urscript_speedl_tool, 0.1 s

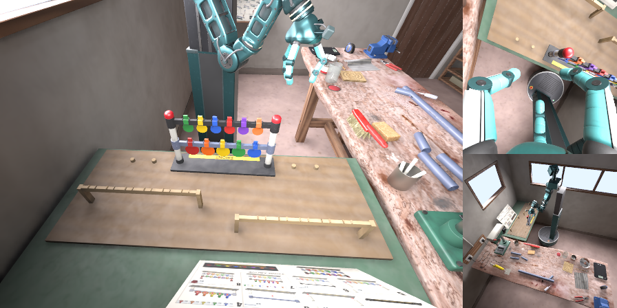R 201 282 617, -1 97 -25, -99 3 14, 76, tips 0 -46 153, 40 23 152, -40 23 153. Base. Camera 612, 0 71 71, 100 -1 0

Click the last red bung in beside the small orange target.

speedl(in_tool([-0.022, -0.009, -0.012, -0.04, 0.10, 0.02]), a=5)
rq_move(124)
set_thumb([0.000, 0.000, 0.000])
set_index([0.000, 0.000, 0.000])
set_middle([0.000, 0.000, 0.000])
set_base([0.000, 0.000, 0.00])
